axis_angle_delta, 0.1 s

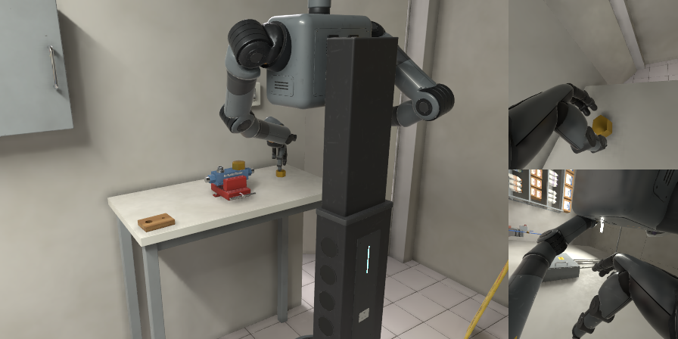R 277 -130 1229, 83 54 -12, -33 67 67, 96, tips 17 -13 122, 29 106 123, 6 107 125, -18 107 121. L 486 -245 903, 3 -5 -100, -64 77 -6, 51, tips 17 -13 124, 27 -81 125, 6 -80 125, -13 -40 67. Base. Camera -835 924 1420, 76 -59 -29, -62 -79 -1

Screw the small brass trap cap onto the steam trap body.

right position: 0.0 0.0 0.0; rotation: 0.05 -0.29 0.96 0.1; thumb: 0.0 0.0 0.0
left position: 0.5 -0.5 -1.7; rotation: 0.83 0.57 0.00 3.2; gripper: 4.6; thumb: 0.0 -0.1 0.0; index: 0.0 0.3 0.0; middle: 0.0 0.2 0.0; ring: 0.0 -0.1 0.0
base: 0.0 0.0 0.0
